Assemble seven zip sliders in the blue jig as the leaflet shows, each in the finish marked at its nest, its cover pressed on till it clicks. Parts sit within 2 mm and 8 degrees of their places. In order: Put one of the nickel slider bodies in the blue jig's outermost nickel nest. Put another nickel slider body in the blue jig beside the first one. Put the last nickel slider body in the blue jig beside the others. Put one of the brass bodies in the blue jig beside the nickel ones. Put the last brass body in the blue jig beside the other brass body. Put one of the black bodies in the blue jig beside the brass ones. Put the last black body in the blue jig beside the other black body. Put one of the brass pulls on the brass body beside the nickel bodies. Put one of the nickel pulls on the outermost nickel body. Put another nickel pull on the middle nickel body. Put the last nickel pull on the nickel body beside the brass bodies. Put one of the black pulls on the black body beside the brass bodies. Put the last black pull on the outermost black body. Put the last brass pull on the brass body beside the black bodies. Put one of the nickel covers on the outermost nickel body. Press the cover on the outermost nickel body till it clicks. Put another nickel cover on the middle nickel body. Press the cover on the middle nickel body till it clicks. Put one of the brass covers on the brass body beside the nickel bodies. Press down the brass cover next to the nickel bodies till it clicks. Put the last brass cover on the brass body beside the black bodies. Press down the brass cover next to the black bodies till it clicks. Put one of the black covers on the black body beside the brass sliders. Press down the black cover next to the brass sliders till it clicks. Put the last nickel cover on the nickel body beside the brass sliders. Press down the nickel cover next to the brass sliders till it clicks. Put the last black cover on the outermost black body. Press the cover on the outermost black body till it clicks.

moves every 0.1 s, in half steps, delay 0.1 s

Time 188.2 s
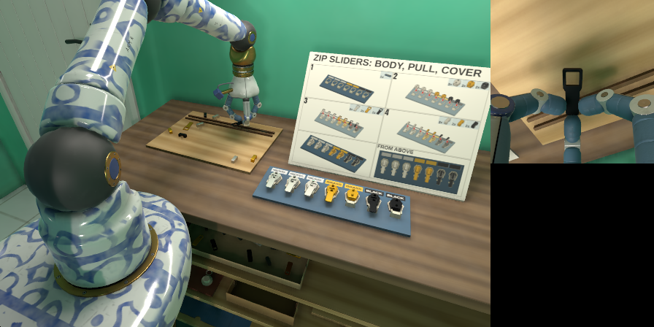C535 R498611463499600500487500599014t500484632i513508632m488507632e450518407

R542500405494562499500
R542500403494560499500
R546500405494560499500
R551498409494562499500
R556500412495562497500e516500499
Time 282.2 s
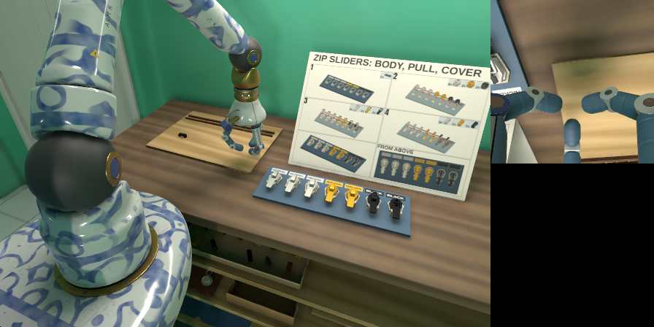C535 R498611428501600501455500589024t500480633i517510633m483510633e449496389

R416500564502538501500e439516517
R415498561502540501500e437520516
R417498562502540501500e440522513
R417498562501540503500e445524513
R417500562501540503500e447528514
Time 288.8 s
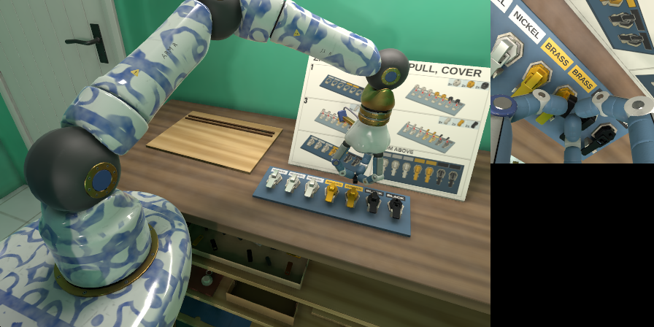C535 R565610392497600503599503486009t500486633i509507633m490507632e490523394

R573504455500528500500e564538460
R557508465500524500500e550534466
R538508476501518498500
R520504490501510498500
R505500498
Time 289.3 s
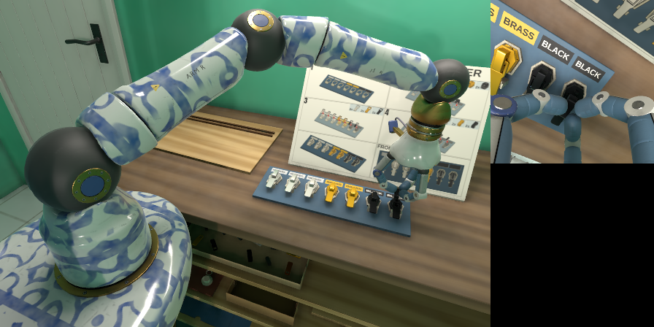C535 R584612381497600503593504462009t500486633i509507633m490507632e506533384

R500498500501500498500
hold
R500500500
R502508501499498506500
R501516503499498511500
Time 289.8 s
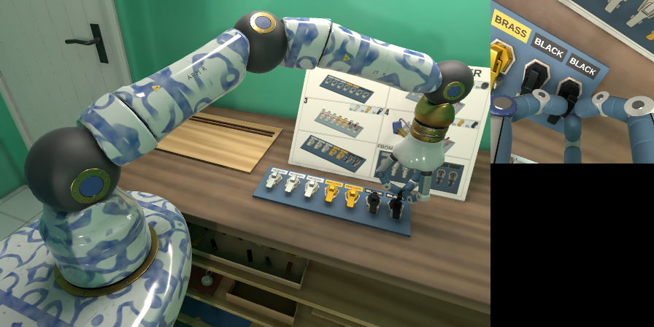C535 R584612381497600504592504462009t500486633i509507633m490507632e507534383

R501518503500498509500
R500516500501498507500
R500512500
R500510500
hold
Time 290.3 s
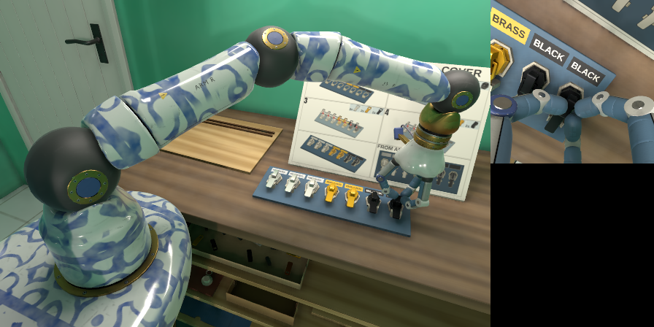C535 R584616381490599503592510463009t500486633i509507633m490507632e510538381

Ri498498498m501498499
Rt500502498i500499498m500499499
Rt500499499i503500500m498501500
Rt500498499i506502500m496502500
Rt500497500i506502501m496502501
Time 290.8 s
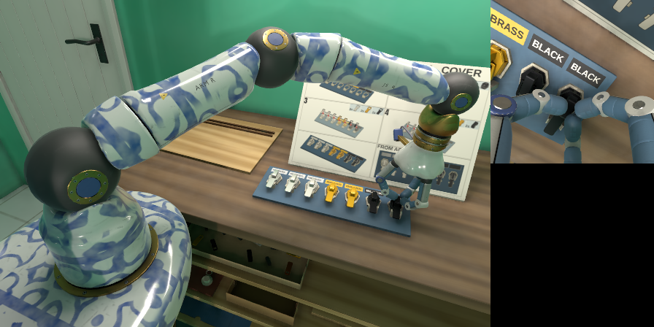C535 R584617381490599503592510463010t500485633i509507632m489507632e510538381

Rt500498500
Ri501501500
hold
hold
R498490499
R498482499499500497500t500503500i498498500m502498500
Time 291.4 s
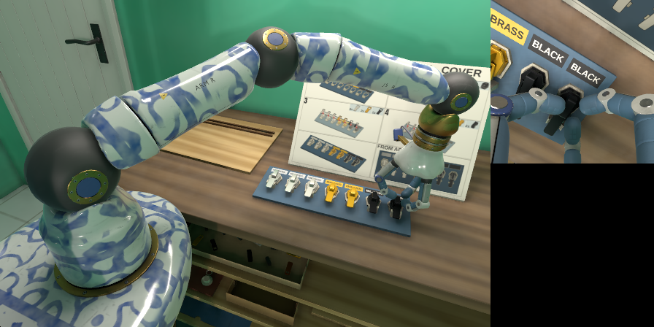C535 R584617381490599503592510463018t500483632i514509632m486509632e510538381

R488486501496500489500t500505500i496497500m504497500
R481496502494500484500t500505500
R486498502495502487500t500504500i496498500m504497500
R496502500t500504500i496498500m504498500
R498506499t500504500i496498500m504498500
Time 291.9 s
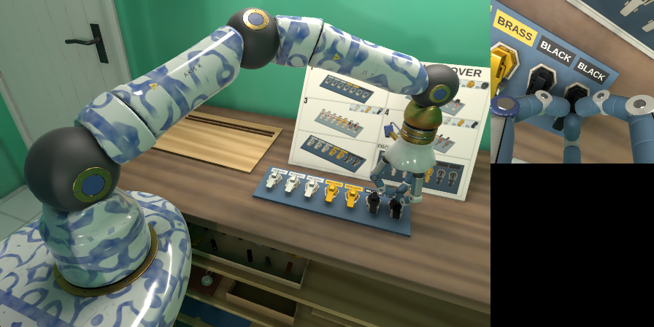C535 R581614381500600501593500462007t500489632i510506632m490505633e503532387

R500510500t500505500i496498500m505498500
R500516500t500505500i496497500m505497500
R500518500t500501499i498499499m502499499
R499518502t500503498i496498498m504498498
R499520502
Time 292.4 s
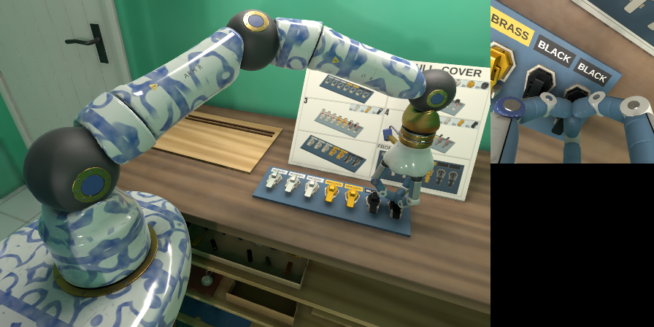C535 R581617381500600500593500462000t500493633i507504632m493503632e503533387

hold
R497514501
R497502501m504498499
R499488502
R499482502t500499499i499500499m500500499
R498480499t500492500i505503499m494504499e496496503
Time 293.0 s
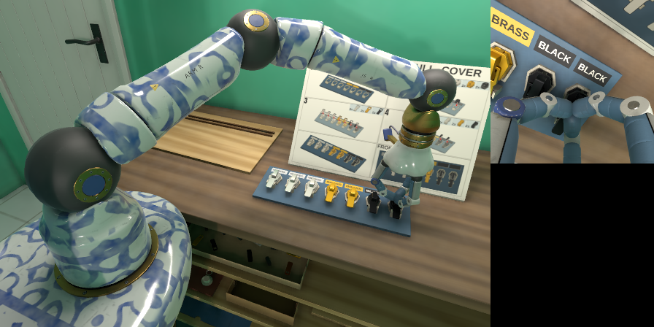C535 R581615382500600500593500462000t500493633i507504633m493504633e503532387

R500484500t500488501i510506500m490507500
R500490500t500490500
Rm494503500
R500498500m497501500
hold
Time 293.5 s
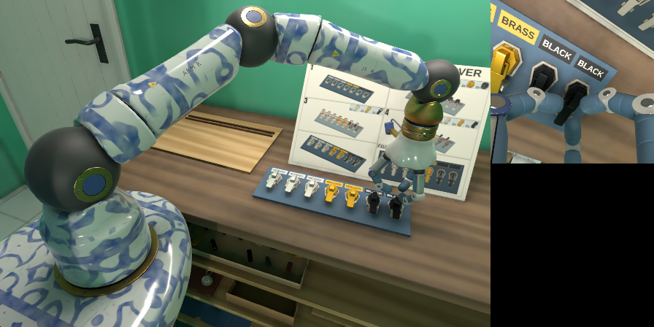C535 R581612381500600500593500462022t500481633i516509633m484510633e502532387

hold
R500486500
R500472500
R497456501500502500500
R495446502500504500500t500498500i502501500m498501500
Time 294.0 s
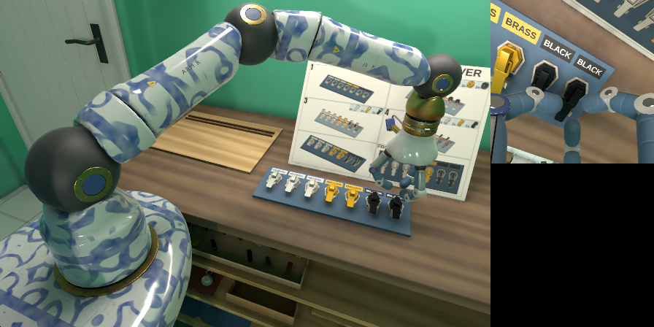C535 R581608381500600500593500462024t500480633i517510633m483510633e501529387

R489444508500508500500t500492500i507504500m493504500
R484444515500510500500t500487501i511507501m489506501
R480446519499510502500t500487504i512507504m488507505
R477450520499510502500e475482510
R474452523500510500500
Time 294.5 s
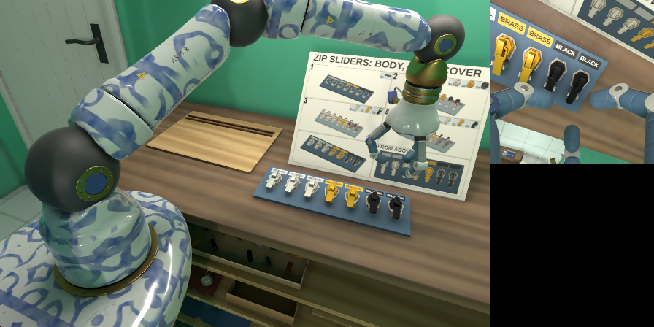C535 R578594384500600500590500456047t500468634i527516634m473515634e497522387

R470454525500512500500i502501501
R470454525500512500500
R469456527499510502500
R469456527499510502500
R470458525500510500500
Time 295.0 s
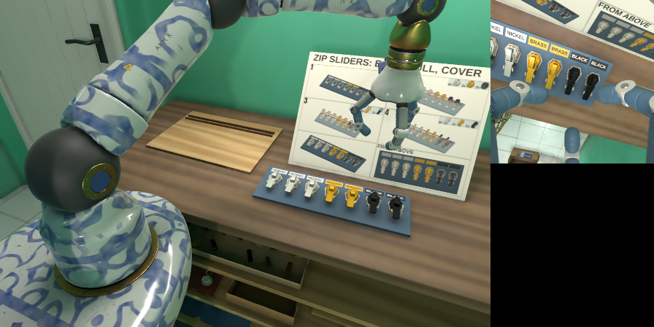C535 R570581391500600500585500447056t500464637i531518637m469518637e488516390

R474462523500508500500t500499501
R478470518500506500500
R489484510499504502500
hold
hold
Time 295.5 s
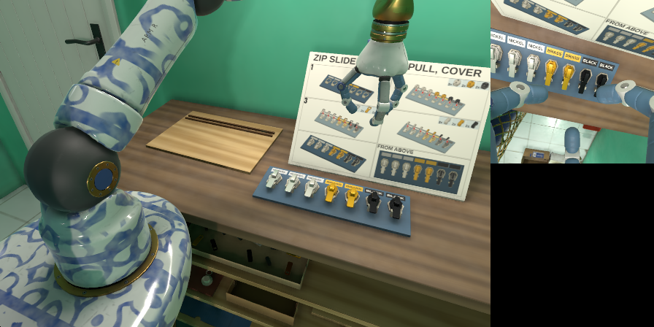C535 R563572397500600500580500441056t500464638i531518637m469518637e482512391

hold
hold
R500500500
hold
hold
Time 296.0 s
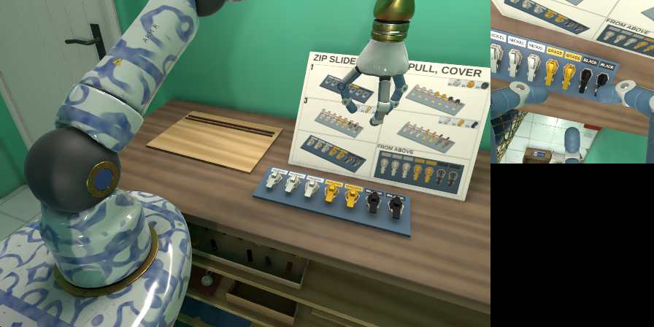C535 R563572397500600500581500441056t500464638i531518637m469518637e482512391

hold
hold
hold
hold
hold
